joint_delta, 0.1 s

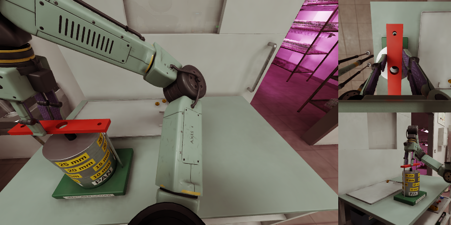R joints 16 112 -47 107 124 -108 -161, 465 284 282, 0 23 -97, 100 0 -1, 37. Torso joints 608. Base. Head -3 40. Camera 241 -4 487, 76 -4 -64, -5 -100 0

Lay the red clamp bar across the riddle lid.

R502495499508498502502463 E499500
